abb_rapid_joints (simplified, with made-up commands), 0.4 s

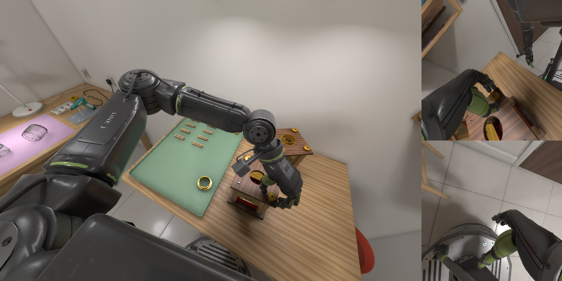R joints -35 14 -4 41 -93 9 -134, -63 -312 445, 37 52 -77, -37 -67 -64, 96, tips 15 -12 123, 21 106 124, 4 106 125, -13 107 122, -28 104 102. L joints 96 16 -96 111 107 -49 -23, 296 -94 1016, 0 1 -100, 36 93 0, 31, tips 15 -24 124, 24 -69 125, 6 -70 125, -10 -40 65, -21 -39 59. Torso joints 457. Base. Head 19 48. Camera 95 25 1424, 63 22 -74, 32 -95 0
T_ROB_R: MoveAbsJ [-35.2,13.5,-3.8,41.1,-92.6,8.6,-134.0], v10, fine, tool0;
T_ROB_R: g_MoveTo 96.0;
T_ROB_R: Set_thumb [15.0,-12.0,123.1];
T_ROB_R: Set_index [21.1,105.7,124.2];
T_ROB_R: Set_middle [4.0,106.4,125.3];
T_ROB_R: Set_ring [-12.5,106.7,121.6];
T_ROB_R: Set_little [-28.1,104.4,102.2];
T_ROB_L: MoveAbsJ [95.6,16.3,-96.3,110.6,107.5,-49.2,-23.3], v10, fine, tool0;
T_ROB_L: g_MoveTo 30.9;
T_ROB_L: Set_thumb [15.1,-24.0,124.4];
T_ROB_L: Set_index [23.8,-69.4,125.0];
T_ROB_L: Set_middle [6.3,-70.3,124.9];
T_ROB_L: Set_ring [-9.8,-39.7,65.5];
T_ROB_L: Set_little [-21.4,-39.3,59.5];
Set_torso [456.7];
Set_base [0.0,0.0,0.0];
Set_head [18.8,48.0];

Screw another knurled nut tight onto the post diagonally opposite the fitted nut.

T_ROB_R: MoveAbsJ [-35.2,13.5,-4.0,41.2,-92.9,8.5,-133.6], v10, fine, tool0;
T_ROB_R: Set_index [21.1,105.6,124.3];
T_ROB_R: Set_ring [-12.6,106.7,121.6];
T_ROB_L: MoveAbsJ [103.6,16.9,-103.1,122.6,76.9,-42.5,33.6], v150, fine, tool0;
T_ROB_L: g_MoveTo 31.0;
T_ROB_L: Set_thumb [15.0,-23.5,124.1];
T_ROB_L: Set_index [23.8,-69.6,124.8];
T_ROB_L: Set_ring [-9.9,-39.6,65.5];
T_ROB_L: Set_little [-21.2,-39.3,59.5];
Set_base [0.0,-0.1,0.0];
